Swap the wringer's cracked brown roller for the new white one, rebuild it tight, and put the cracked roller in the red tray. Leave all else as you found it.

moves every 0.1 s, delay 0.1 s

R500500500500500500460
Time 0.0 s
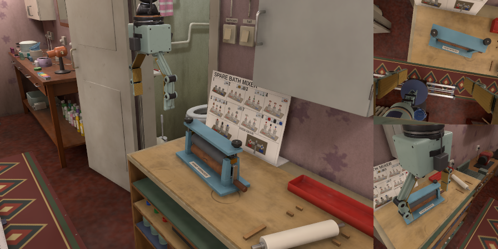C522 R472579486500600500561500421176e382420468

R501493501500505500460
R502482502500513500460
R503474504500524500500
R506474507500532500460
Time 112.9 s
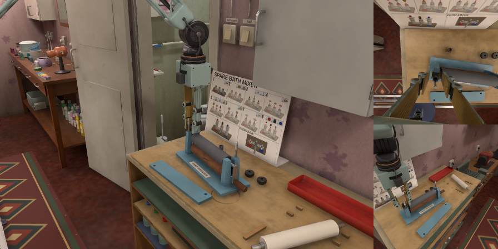C522 R505613521500600500548500412042e420453492

hold
hold
R500500500500500500460
R500500500500500500460
R500500500500500500460
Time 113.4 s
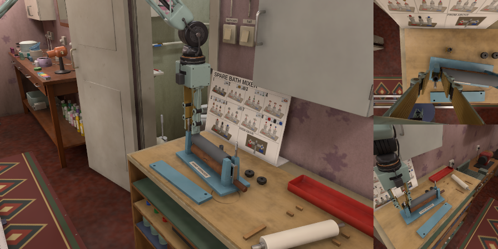C522 R505613521500600500548500412042e420453492

R500500500500500500460
hold
hold
hold
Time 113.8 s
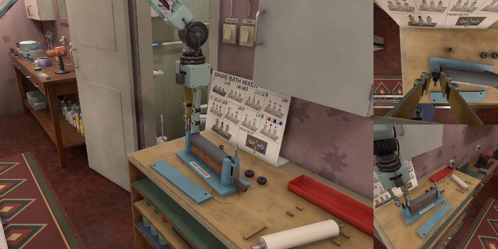C522 R505613521500600500548500412028e420453492

hold
R500491500
R500480500
R500466500
R500459500
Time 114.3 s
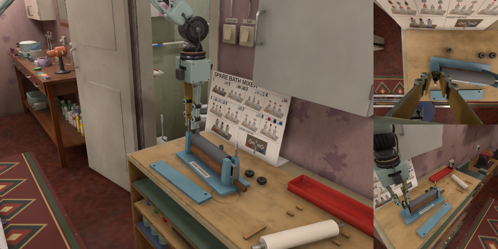C522 R505606521500600500548500412028e416449491

R500460500
R501468500
R505484504
R507498507
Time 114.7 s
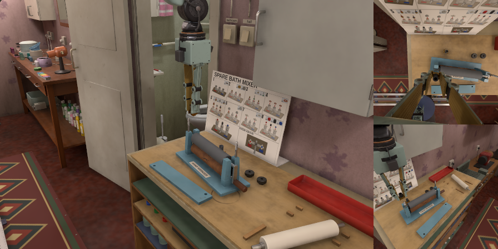C522 R505592521500600500548500412028e411444489

R512513512
R514524514
R519534518
R521541521
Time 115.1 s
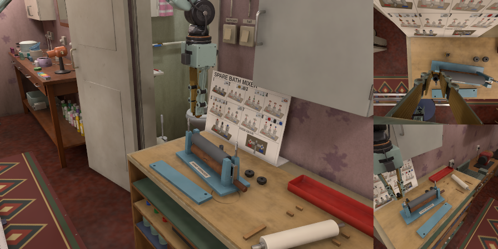C522 R510599526499600499548500412028e417449492

R522545523
R521546521
R519547518
R516548516
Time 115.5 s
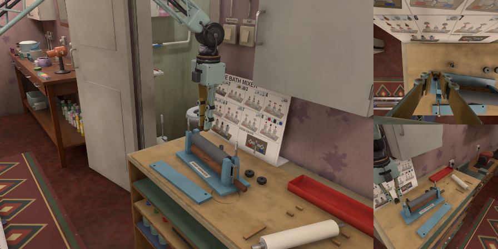C522 R519618535498600499548500412028e428466500

R510543512
R506534507
R502522503
R501513501
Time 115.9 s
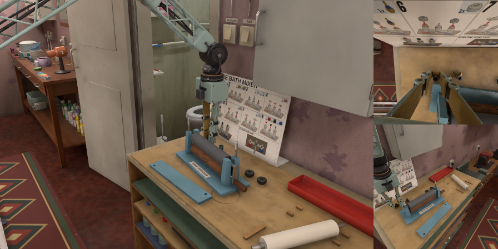C522 R524636539499600499548500412028e437480505

hold
R500501499
hold
hold
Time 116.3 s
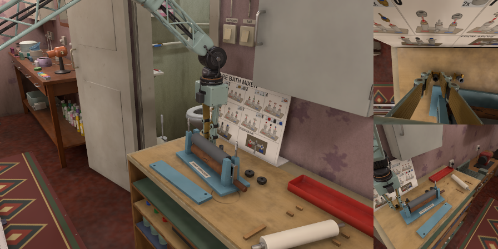C522 R524637539500600500548500412028e437480505

R499501500500499500527
hold
hold
hold
hold
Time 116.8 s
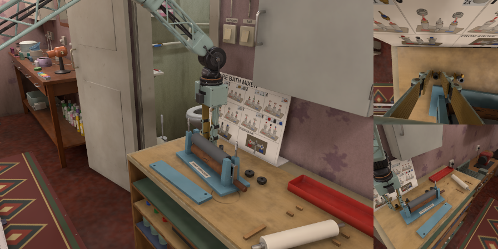C522 R523637539500600500549500413046e437480505

hold
R501494500
R500484500
R500471500500499500500
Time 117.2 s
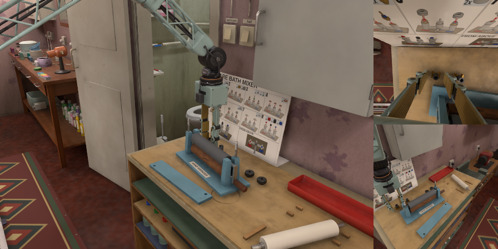C522 R523636539500600500549500413056e437479505

R500460499500497500500
R500455495500489500500
R500458488500479500500
R500465480500472501500
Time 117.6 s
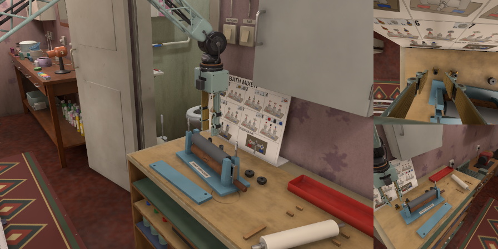C522 R523621538501600500555500417056e431471502

R499471471499468501500
R499478464499465501500
R499484459500464501500
R499490457500464501500
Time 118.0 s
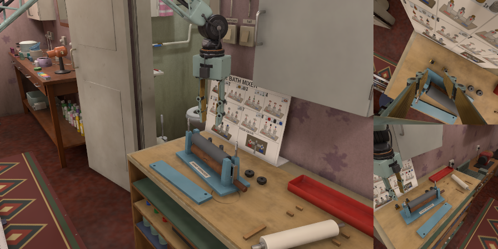C522 R523607525501600500590500456055e427460491

R499493456499464500500
R499496456499464500500
R499500455499464501500
R499502457499467501500
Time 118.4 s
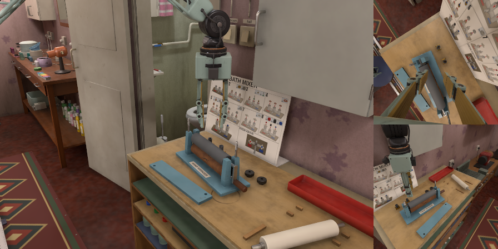C522 R523605506501600501600499509056e426456480

R499504462499472500500
R499508472499479500500
R499513482498487500500
R500512492498493500500
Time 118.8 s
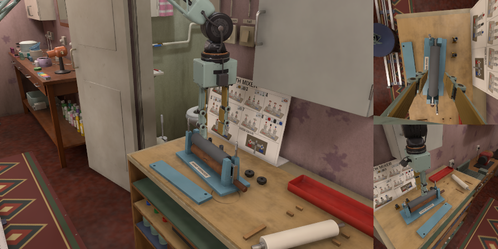C522 R522607491500600501589499545056e427455474

hold
R500500499
hold
hold
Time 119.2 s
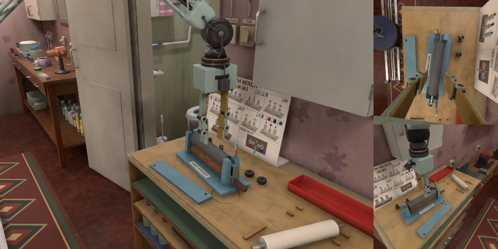C522 R522609490500600500587500549056e428456474

R501504501500500500503
R501510501
R501520500
R500525500500501500500
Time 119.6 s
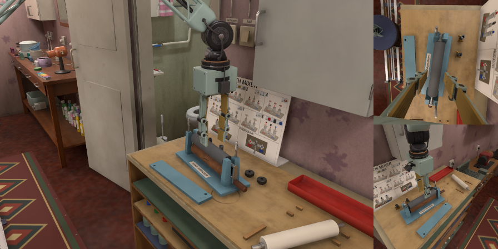C522 R523613490500600500587500549059e430458474

R500523500
R500516500
R499507500
hold
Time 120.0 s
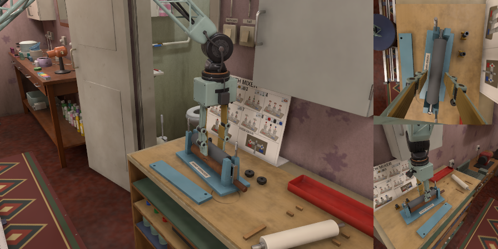C522 R523621490500600500588500548059e432462475

R500500500
hold
R500500500500500500460
R500500500500500500460
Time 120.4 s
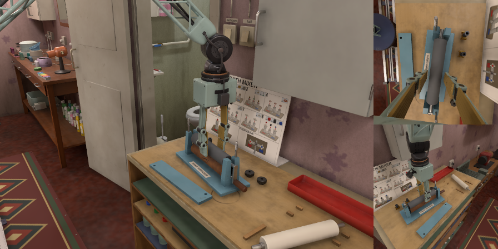C522 R523621490500600500588500548059e432462475

R500500500500500500460
R500500500500500500460
R500500500500500500490
R500500500500500500490
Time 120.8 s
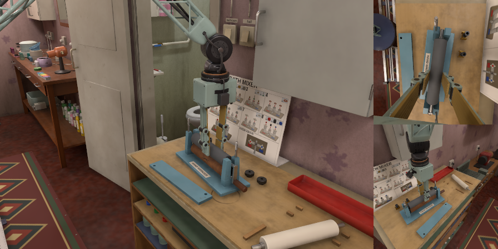C522 R523621490500600500588500548041e432462475

R500499500500500500490
R500491500
R500480500
R500463500
R500450500
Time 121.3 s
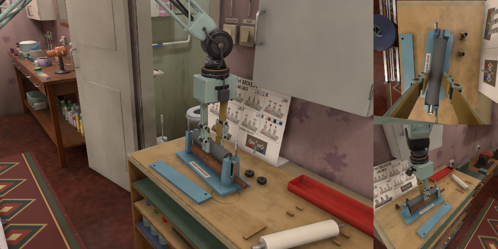C522 R523614490500600500588500548041e429458474

R500443500
R500443500500501500500
R498446502500506500500
R493451506500511500500
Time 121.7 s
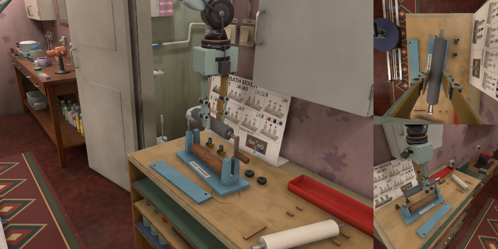C522 R522590490500600500590500545041e420448473

R487461511500514500500
R481473514500515500500
R476487519500516501500
R472496522500518501500
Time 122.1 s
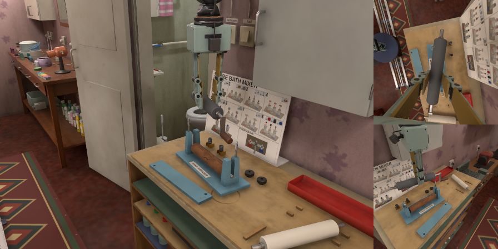C522 R516579495501600500597499526041e413442474

R471506523500518501500
R470510522501518501500
R471513521501518501500
R472516521501518502500
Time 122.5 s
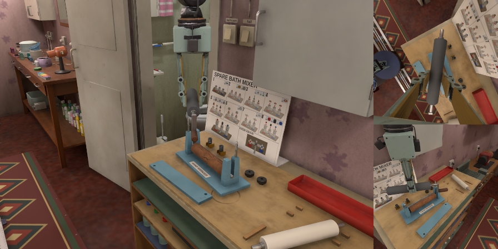C522 R502583506501600500600499495041e404436480

R474518520500518501500
R475520519500518501500
R475522518501517501500
R477524517501517501500
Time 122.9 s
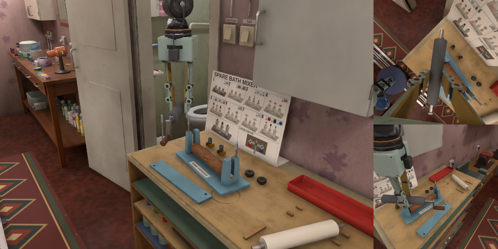C522 R491593514501600500595499468041e402435485

R479527516501518501500
R481528514500518501500
R483531512500518501500
R485532511501518501500
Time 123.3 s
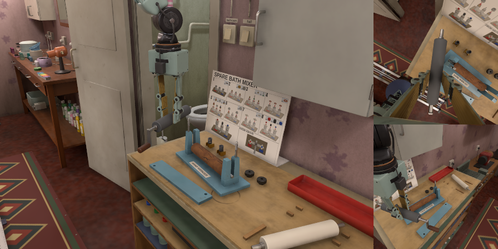C522 R483604520501600499584499446041e403437489

R488534509501518501500
R490535508500518500500
R492537506500517500500
R493538504500516500500
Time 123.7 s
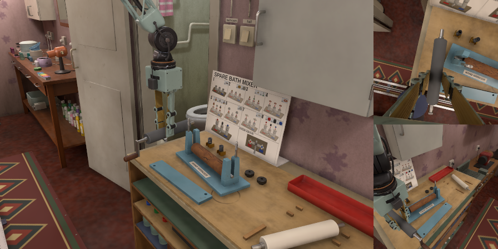C522 R479620523500600500566500425041e408443495

R496536502501513500500
R498532502501509500500
R499521501500504500500
R499510500
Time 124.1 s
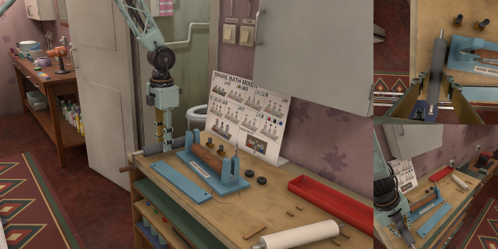C522 R477637525500600500551500414041e417453499

R500502500500500500500
hold
hold
R500501500500500500517
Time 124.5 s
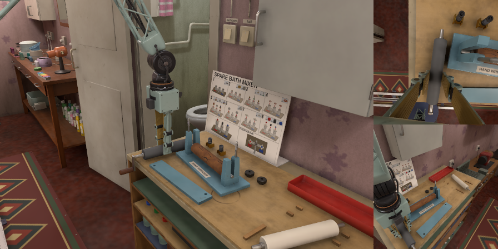C522 R477637525500600500551500414041e418454500

R500501500
hold
hold
hold
hold
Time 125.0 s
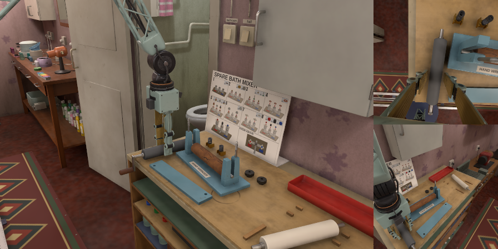C522 R477638525500600500551500414058e418454500

R500498500
R500488500
R500474500
R501459499500496499500
